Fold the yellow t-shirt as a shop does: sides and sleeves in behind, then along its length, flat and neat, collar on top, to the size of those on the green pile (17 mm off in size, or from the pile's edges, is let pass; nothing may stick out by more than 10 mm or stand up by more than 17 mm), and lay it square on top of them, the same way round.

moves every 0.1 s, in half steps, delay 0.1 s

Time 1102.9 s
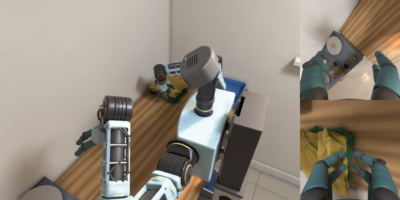C540 R514733544517595527450532420017t519483631i519516631m481517631r481483631e581673530 L454649366461591516592536517112t519566631i519434631m481434631r481567631e479649300

R508500510505500497500
R506500509505500497500
R507500507505500497500
R505500507504500499500
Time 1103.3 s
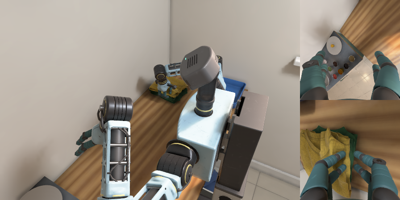C540 R516733546519594529451535420017t519483631i519516631m481517631r481483631e581673530 L454649366461591516592537517112t519566631i519434631m481434631r481567631e479649300

R503500505504500499500
R504502503
R504504503
hold
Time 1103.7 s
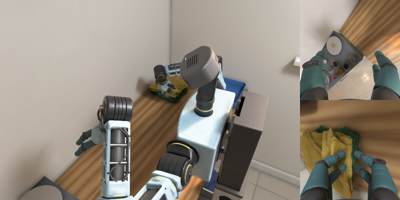C540 R516733547520593532451537421017t519483631i519516631m481517631r481483631e581673530 L454649366461591516592537517112t519566631i519434631m481434631r481567631e479649300

R502504500
R502504500
hold
hold
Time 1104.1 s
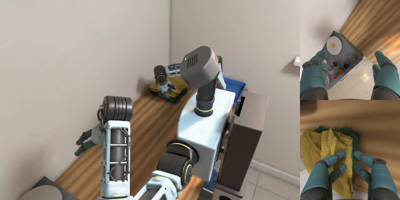C540 R516734547520593532451538421017t519483631i519516631m481517631r481483631e581673530 L454649366461591516592537517112t519566631i519434631m481434631r481567631e479649300

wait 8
R502498500t500503499i500497499m500497499r500503499
R504498503t500507498i500491497m500491497r500509497
Rt500510496i500485494m500485494r500515494
R504498503t500509497i500486495m500486495r500514495
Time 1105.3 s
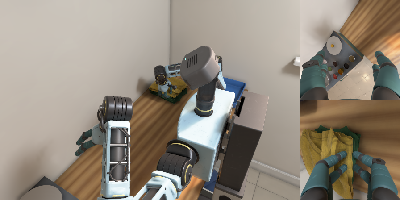C540 R517734548520593532451538421009t519487630i519512629m481512629r481488629e581673530 L454649366461591516592537517112t519566631i519434631m481434631r481567631e479649300

R506498503t500507498i500490496m500489496r500510496
R506496503i500494498r500509497
R506496503t500505499i500494498
R504496503m500490496r500510496
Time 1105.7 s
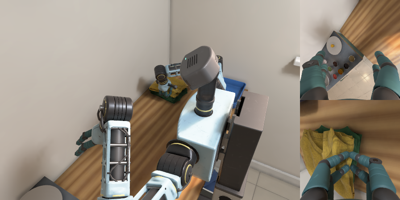C540 R517734548520593532451538421000t519492628i519505627m481508628r481492628e582673530 L454649366461591516592536517112t519566631i519434631m481434631r481567631e479649300

R504498503t500505498i500493497r500510496
Rt500505498i500492497m500489496r500511496
hold
hold
Rt500506498m500488495r500512495
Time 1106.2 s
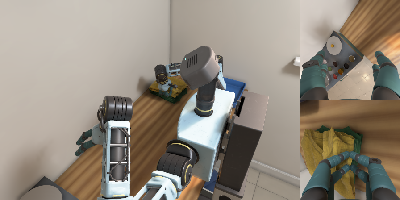C540 R517734549520593532451538421000t519493629i519505628m481508629r481492629e582673530 L454649366461591516592537517112t519566631i519434631m481434631r481567631e479649300

hold
Ri500491496
hold
Rt500507497m500487494
hold
Rr500513494
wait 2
R500498498
R500496498
R500494498
R501494496
R501496496
R499498496
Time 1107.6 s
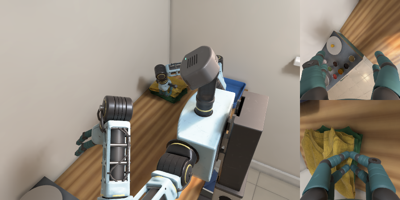C540 R517733549520593532451538421000t519493629i519505628m481508630r481492630e582673530 L454649366461591516592537517112t519566631i519434631m481434631r481567631e479649300

R499498496
R499498496
R499498494
R499498494
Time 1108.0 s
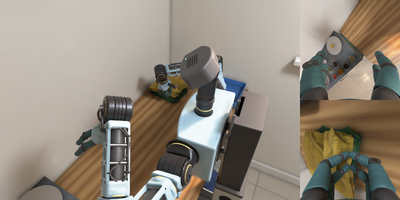C540 R517733548520593532451538421000t519493629i519505628m481508630r481492630e582673530 L454649366461591516592537517112t519566631i519434631m481434631r481567631e479649300

R497498493
R497498493
hold
R499498494
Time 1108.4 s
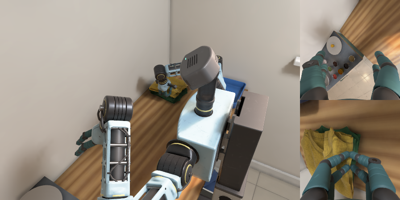C540 R516733547520593532451538421000t519493629i519505628m481508630r481492630e581673530 L454649366461591516592537517112t519566631i519434631m481434631r481567631e479649300

hold
hold
hold
hold
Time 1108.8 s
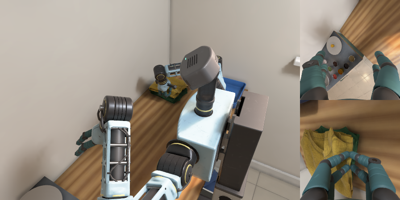C540 R516733546520593532451538421000t519493629i519505628m481508630r481492630e581673530 L454649366461591516592537517112t519566631i519434631m481434631r481567631e479649300

R500500498
hold
R501500496
R499500496
R499498494
R499498494
R499498494
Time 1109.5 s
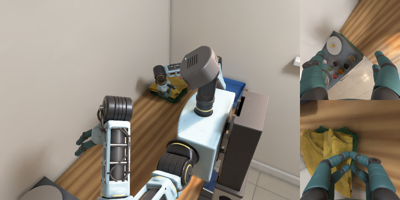C540 R516733546520593532451538421000t519493629i519505628m481508630r481492630e581673530 L454649366461591516592537517112t519566631i519434631m481434631r481567631e479649300

hold
R499500496
R499500496
R499500496
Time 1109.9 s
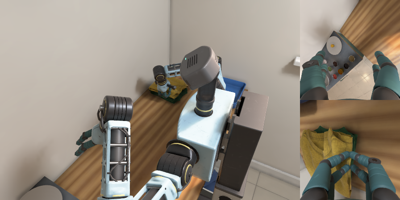C540 R515733545520593532451538421000t519493629i519505628m481508630r481492630e580674530 L454649366461591516592537517112t519566631i519434631m481434631r481567631e479649300

R499498496
hold
hold
hold
hold
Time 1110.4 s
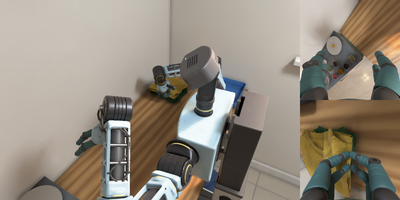C540 R515733545520593532451538421000t519493629i519505628m481508630r481492630e580674530 L454649366461591516592537517112t519566631i519434631m481434631r481567631e479649300

R501500496
hold
R499500494
R499498494
R499498494
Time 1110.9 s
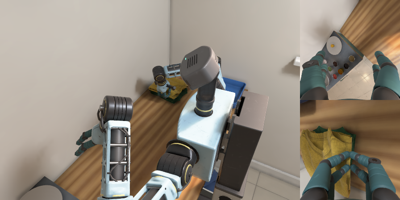C540 R515733544520593532451538421000t519493629i519505628m481508630r481492630e580674530 L454649366461591516592537517112t519566631i519434631m481434631r481567631e479649300

R499498496
R499498496
R499498496
R499500494
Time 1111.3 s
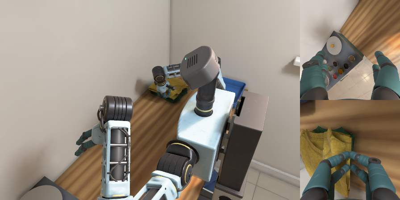C540 R514733543520593532451538421000t519493629i519505628m481508630r481492630e579674530 L454649366461591516592537517112t519566631i519434631m481434631r481567631e479649300

R499500494
hold
hold
R500498498
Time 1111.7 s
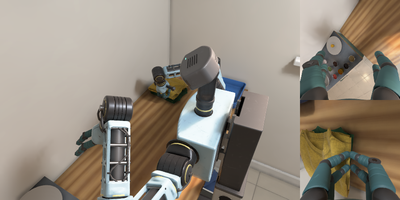C540 R514733543520593532451538421000t519493629i519505628m481508630r481492630e579675530 L454649366461591516592537517112t519566631i519434631m481434631r481567631e479649300

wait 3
R501498496
hold
R499498494
hold
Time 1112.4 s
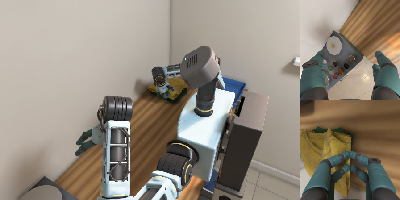C540 R514733542520593532451538421000t519493629i519505628m481508630r481492630e578675530 L454649366461591516592537517112t519566631i519434631m481434631r481567631e479649300

R499500496
R499500496
R499500496
R499498496
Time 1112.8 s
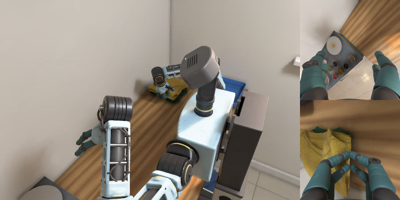C540 R513733542520593532451538421000t519493629i519505628m481508630r481492630e578675530 L454649366461591516592537517112t519566631i519434631m481434631r481567631e479649300

R499498496
R499498496
R501498496
R501498496
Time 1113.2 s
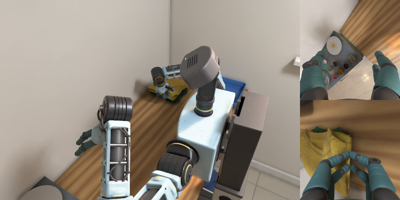C540 R513733541520593532451538421000t519493629i519505628m481508630r481492630e578675530 L454649366461591516592537517112t519566631i519434631m481434631r481567631e479649300

hold
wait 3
R501500496
hold
hold
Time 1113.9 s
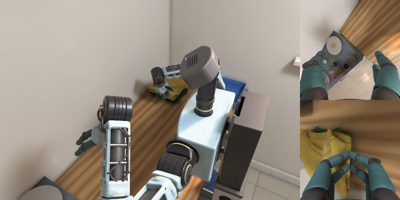C540 R513733541520593532451538421000t519493629i519505628m481508630r481492630e577675530 L454649366461591516592537517112t519566631i519434631m481434631r481567631e479649300

R501498496
R499498494
hold
hold
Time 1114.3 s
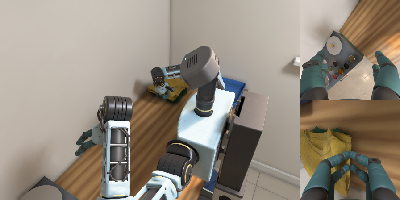C540 R512733540520593532451538421000t519493629i519505628m481508630r481492630e577676530 L454649366461591516592537517112t519566631i519434631m481434631r481567631e479649300

R501498496
R501498496
hold
hold
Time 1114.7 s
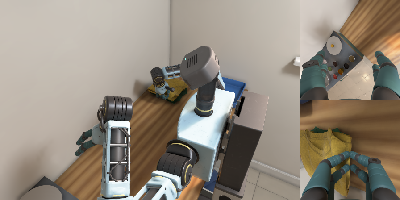C540 R512733540520593532451538421000t519493629i519505628m481508630r481492630e577676530 L454649366461591516592537517112t519566631i519434631m481434631r481567631e479649300

R500500498
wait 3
R502498500
R504498501502500500500
R504498503
R506500503502500498500
R505500505
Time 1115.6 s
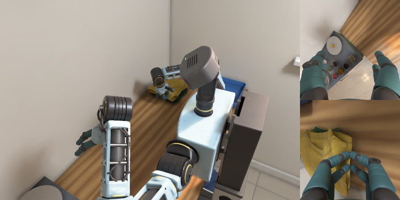C540 R512733540520592532451538421000t519493629i519505628m481508630r481492630e577676530 L454649366461591516592536517112t519566631i519434631m481434631r481567631e479649300

R503500505502500498500t500501502i500501503m500503502r500497502
hold
Rt500502501i500500502m500503501r500497501
Rt500505500i500496501
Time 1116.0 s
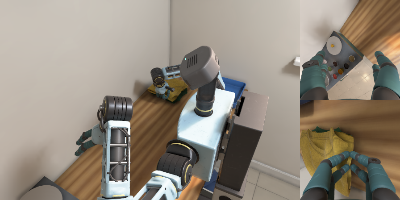C540 R513733541521592533451539422000t519493631i519506630m481509631r481491631e577676530 L454649366461591516592537517112t519566631i519434631m481434631r481567631e479649300

Rt500506500i500495500
Rt500506499i500494499
R500494498t500506497i500491496m500493498r500507498
R501490496502500498500t500517490i500475485m500477489r500523489
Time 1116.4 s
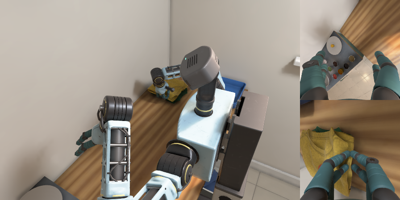C540 R513733541521592533451539422000t519495633i519507633m481511631r481489631e577676530 L454649366461591516592537517112t519566631i519434631m481434631r481567631e479649300

R499486496t500527482i500461470m500464475r500536475
R498486498504500499500t500530478i500458463m500461469r500538469
R496486497504500499500t500517488i500471478m500474482r500526482
R498486500504500499500t500490499i500502496m500503498r500498498
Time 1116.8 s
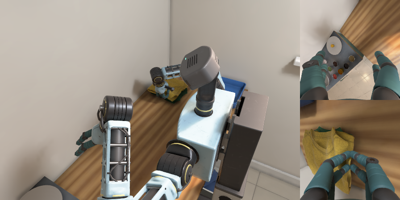C540 R512731540522591535452541423000t519497631i519506632m481507630r481492630e576676531 L454649366461591516592537517112t519566631i519434631m481434631r481567631e479649300

R496488499504500499500t500475501i500527500m500525501r500475501
R498490502504500499500t500471501i500531501m500530501r500470501
R495492503502500498500t500477501
R495494505m500513500r500487500
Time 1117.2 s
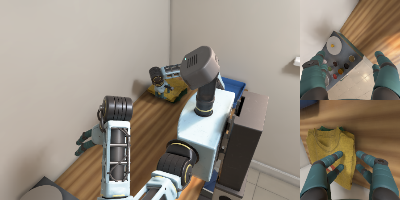C540 R512729541523590537452543424039t519472632i519527632m481528631r481472631e575676531 L454649366461591516592537517112t519566631i519434631m481434631r481567631e479649300

R494494509
R496496511
R495496515
R495496515
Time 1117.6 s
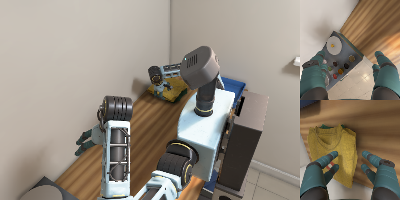C540 R510728542523590537452544424054t519465631i519535631m481536631r481464631e574677531 L454649366461591516592537517112t519566631i519434631m481434631r481567631e479649300

R495496515
R496498513
R496500509
R499502508
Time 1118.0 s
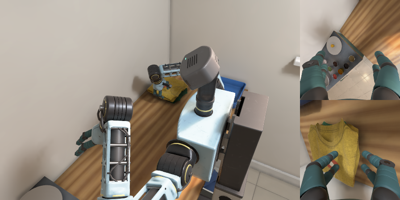C540 R509728545523590537452544424054t519465631i519536631m481536631r481464631e573677531 L454649366461591516592537517112t519566631i519434631m481434631r481567631e479649300

R499504508
R499508506
R499510506
R501512506
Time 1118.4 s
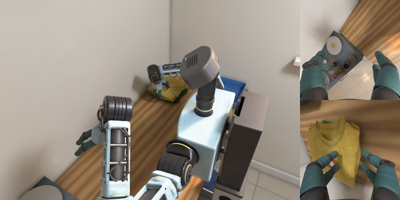C540 R509729546523590537452543424054t519465631i519536631m481536631r481464631e573677531 L454649366461591516592537517112t519566631i519434631m481434631r481567631e479649300

R501512504
R502510502
R502506502
R502504500
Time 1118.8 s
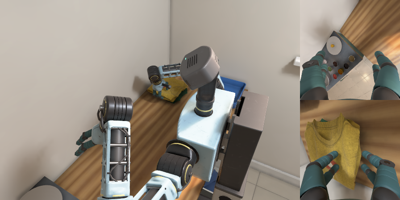C540 R509731547523590537452544424054t519465631i519536631m481536631r481464631e572678531 L454649366461591516592536517112t519566631i519434631m481434631r481567631e479649300

hold
hold
hold
R502498500502500500500t500494500i500506500m500506500r500494500
R504498503502500498500
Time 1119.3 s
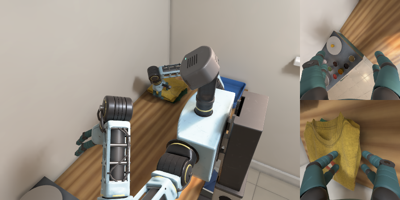C540 R509731547523590537452544424055t519465631i519536631m481536631r481464631e572678531 L454649366461591516592537517112t519566631i519434631m481434631r481567631e479649300

R503500505t500491500i500509500m500509500r500491500
R505500505502500498500t500495500i500505500m500505500r500495500
R505500505504500499500t500493500i500507500m500507500r500493500
R505500505504500499500t500494500i500506500m500506500r500494500
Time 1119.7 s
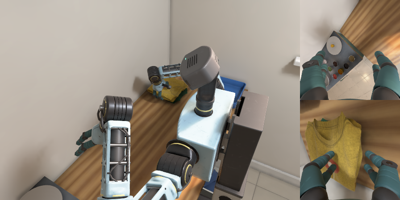C540 R509731548524589538453545424071t519456631i519543632m481544631r481457631e572678531 L454649366461591516592536517112t519566631i519434631m481434631r481567631e479649300

R505500507504500499500t500493499i500508499m500507500r500492500
R505502507502500498500t500495499m500506500
R505502507503500496500t500494500i500507500m500507500r500493500
R505502505505500497500t500495500
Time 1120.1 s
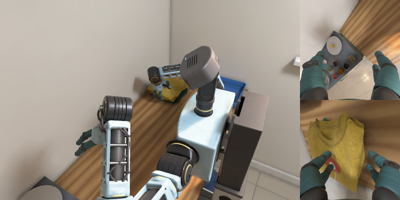C540 R510732549525588540453547425086t519449631i519551631m481551631r481449631e573678531 L454649366461591516592537517112t519566631i519434631m481434631r481567631e479649300

R505500505t500494500i500506500m500507500r500494500
R507500505504500499500i500504500
R507500505m500503500
R505500505502500498500
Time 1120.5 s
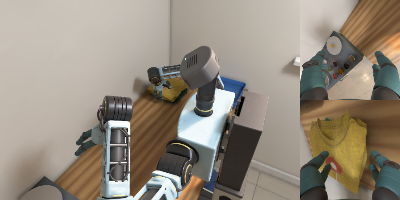C540 R511732551526587542454549426098t519443631i519557631m481558631r481443631e572678531 L454649366461591516592536517112t519566631i519434631m481434631r481567631e479649300

Rr500499500
hold
hold
R504498501
R506498503
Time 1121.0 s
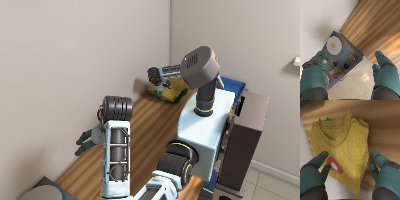C540 R511732551527586543454550427099t519442631i519558631m481558631r481442631e572678531 L454649366461591516592536517112t519566631i519434631m481434631r481567631e479649300

R505500505
R505500505
R505500505
R505498505
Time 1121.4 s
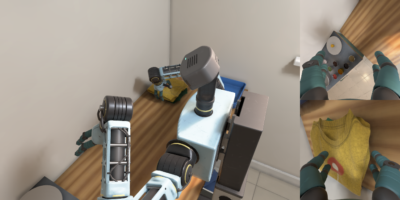C540 R512732552527586543454550427099t519442631i519558631m481558631r481442631e573678531 L454649366461591516592537517112t519566631i519434631m481434631r481567631e479649300

R505498507
R505498507
R507496507
R507494505
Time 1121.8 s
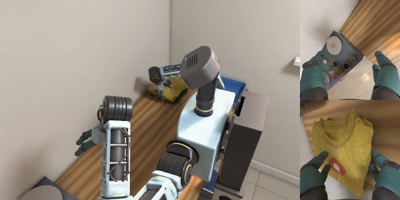C540 R512732553527586543454550427099t519442631i519558631m481558631r481442631e574677531 L454649366461591516592537517112t519566631i519434631m481434631r481567631e479649300

R507494505
R505492505
R505492505
R505492505
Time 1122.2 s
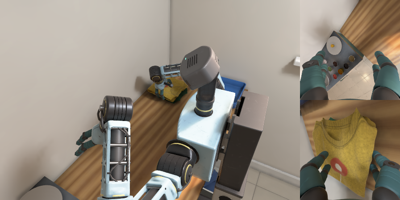C540 R513731554527586543454550427099t519442631i519558631m481558631r481442631e575677531 L454649366461591516592537517112t519566631i519434631m481434631r481567631e479649300

R505492505
R505492507
R505490507
R505490505
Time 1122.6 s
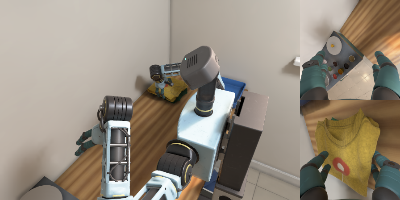C540 R514730555527586543454550427099t519442631i519558631m481558631r481442631e575676531 L454649366461591516592536517112t519566631i519434631m481434631r481567631e479649300

R505492505
R505492505
R505492505
R505492505
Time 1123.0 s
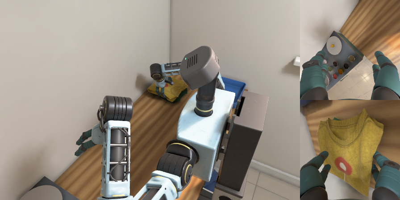C540 R514729557527586543454550427099t519442631i519558631m481558631r481442631e576676531 L454649366461591516592537517112t519566631i519434631m481434631r481567631e479649300

R505494505
R505494505
R505494505
R505494505
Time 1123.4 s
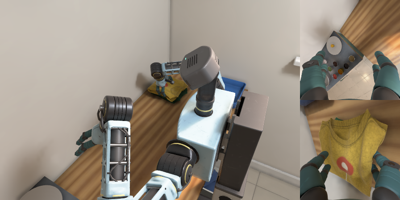C540 R515728558527586543454550427100t519442631i519558631m481558631r481442631e577675531 L454649366461591516592537517112t519566631i519434631m481434631r481567631e479649300

R503496505
R503496505
R504498503
hold
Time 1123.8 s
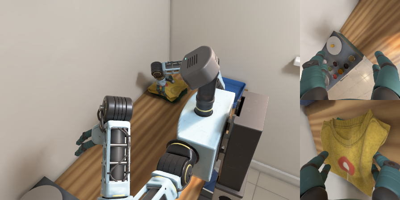C540 R515727558527586543454550427100t519442631i519558631m481558631r481442631e577675531 L454649366461591516592537517112t519566631i519434631m481434631r481567631e479649300

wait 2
R502498500
R504496503
hold
R504496503
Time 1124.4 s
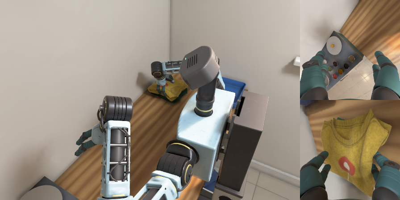C540 R516727559527586543454550427100t519442631i519558631m481558631r481442631e577675531 L454649366461591516592536517112t519566631i519434631m481434631r481567631e479649300

R504496503
R503494505
R505494505
R505496505
